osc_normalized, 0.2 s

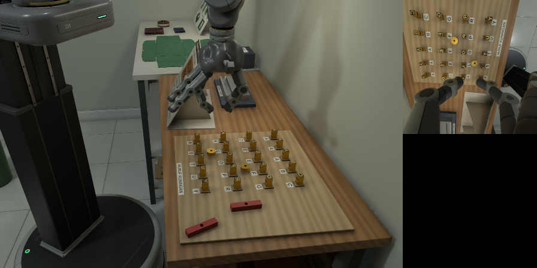R 533 92 984, -1 0 -100, -83 -55 1, 28, tips 0 -26 176, 30 124 157, 0 24 178, -30 124 157. Base. Camera 842 -622 1372, -38 76 -53, 89 45 0

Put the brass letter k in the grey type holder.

[-0.033, 0.189, -0.222, -0.007, -0.002, -0.016, 0.63, 0.000, 0.000, 0.000, 0.000, 0.000, 0.000, 0.000, 0.000, 0.000, 0.000, 0.000, 0.000, 0.000, 0.000, 0.000]
